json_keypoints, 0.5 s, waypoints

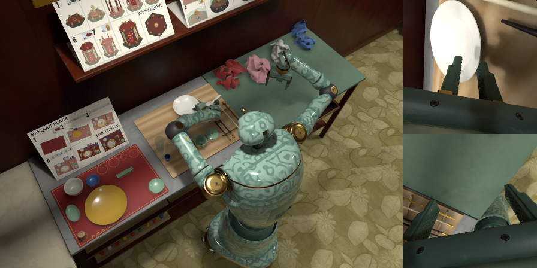R 413 -416 233, 1 0 -100, -76 -66 -1, 99. L 615 -19 62, 70 2 -71, -71 -1 -70, 24. Base. Camera -305 665 1627, 42 -33 -84, -58 -81 3
{"right": {"points": [411.5, -415.7, 353.2, 458.1, -377.0, 233.9, 368.5, -454.6, 232.6]}, "left": {"points": [531.0, -21.3, 147.7, 599.7, -19.1, 46.9, 631.1, -18.6, 77.9]}, "base": [0.0, 0.0, 0.000]}

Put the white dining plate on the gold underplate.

{"right": {"points": [411.5, -415.4, 353.3, 458.1, -376.7, 234.0, 368.5, -454.4, 232.7]}, "left": {"points": [537.9, -18.0, 117.8, 606.5, -15.8, 16.9, 637.9, -15.4, 48.0]}}
